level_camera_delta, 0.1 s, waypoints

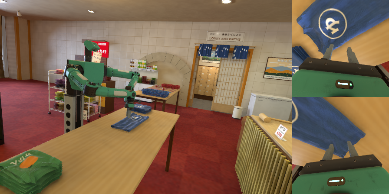R -117 487 1429, -4 99 -9, 38 -7 -92, 46. L -126 486 1688, 13 99 -5, -90 10 -43, 46. Base. Camera 593, 2 20 98, 100 -10 0

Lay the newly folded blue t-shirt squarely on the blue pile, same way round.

R523500515502516503505 L499500479497484502505 B500501500
